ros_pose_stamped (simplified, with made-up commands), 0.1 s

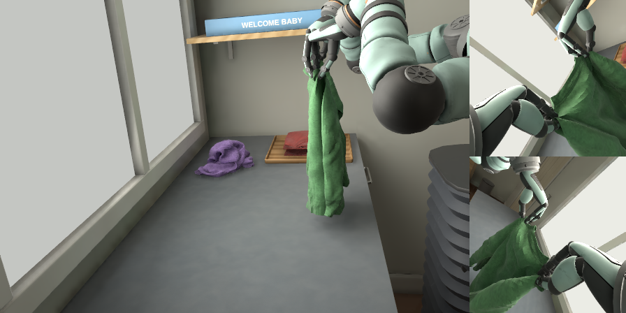R 455 -85 1162, 15 15 -98, 69 69 21, 0, tips 12 27 104, 17 36 103, 6 38 104. L 455 72 1157, 25 -11 -96, -87 41 -28, 0, tips 13 -26 104, 18 -38 104, 5 -39 105. Base. Camera 438 987 1290, 21 -92 -32, -98 -19 -9
right_pose: {position: {x: 0.4552, y: -0.0847, z: 1.1621}, orientation: {x: 0.380, y: 0.919, z: 0.096, w: 0.039}}
right_gripper: {position: 0.0000}
right_thumb: {thumb_x: 0.0124, thumb_y: 0.0266, thumb_z: 0.1038}
right_index: {index_x: 0.0171, index_y: 0.0365, index_z: 0.1035}
right_middle: {middle_x: 0.0059, middle_y: 0.0380, middle_z: 0.1040}
left_pose: {position: {x: 0.4554, y: 0.0720, z: 1.1567}, orientation: {x: -0.531, y: 0.836, z: -0.117, w: 0.076}}
left_gripper: {position: 0.0001}
left_thumb: {thumb_x: 0.0127, thumb_y: -0.0257, thumb_z: 0.1043}
left_index: {index_x: 0.0183, index_y: -0.0380, index_z: 0.1041}
left_middle: {middle_x: 0.0053, middle_y: -0.0387, middle_z: 0.1055}
base: {forward: 0.0000, left: 0.0000, turn_left: 0.000}

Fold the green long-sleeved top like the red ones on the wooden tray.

right_pose: {position: {x: 0.4552, y: -0.0847, z: 1.1622}, orientation: {x: 0.380, y: 0.919, z: 0.096, w: 0.039}}
right_thumb: {thumb_x: 0.0146, thumb_y: 0.0465, thumb_z: 0.0966}
right_index: {index_x: 0.0159, index_y: 0.0254, index_z: 0.0975}
right_middle: {middle_x: 0.0044, middle_y: 0.0329, middle_z: 0.1014}
left_pose: {position: {x: 0.4553, y: 0.0721, z: 1.1568}, orientation: {x: -0.531, y: 0.836, z: -0.117, w: 0.076}}
left_gripper: {position: 0.0000}
left_thumb: {thumb_x: 0.0154, thumb_y: -0.0480, thumb_z: 0.0962}
left_index: {index_x: 0.0154, index_y: -0.0257, index_z: 0.0980}
left_middle: {middle_x: 0.0041, middle_y: -0.0313, middle_z: 0.1014}
